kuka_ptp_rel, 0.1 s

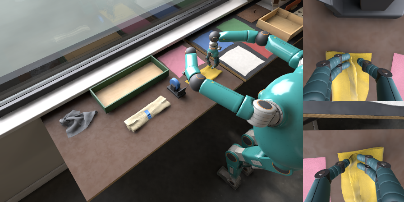R joints 107 40 -77 59 -84 91 42, 603 -122 27, -17 1 -99, -99 -1 17, 16, tips 0 -17 146, 12 16 147, -12 16 147. L joints 110 41 -83 63 -78 87 45, 592 110 25, -18 -1 -98, 98 0 -18, 16, tips 0 17 146, 12 -16 147, -12 -16 147. Torso joints 375. Base. Camera -13 943 1119, 48 -37 -80, -63 -77 -2

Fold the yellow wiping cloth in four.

R: PTP_REL {A1 0.20, A2 -0.26, A3 0.02, A4 -0.75, A5 0.04, A6 0.19, A7 -0.43}
R: GRIP(23.7)
L: PTP_REL {A1 0.16, A2 -0.21, A3 0.04, A4 -0.47, A5 0.06, A6 0.20, A7 -0.21}
L: GRIP(24.5)
L: SET_middle({middle_x 0.0, middle_y 2.1, middle_z 0.3})
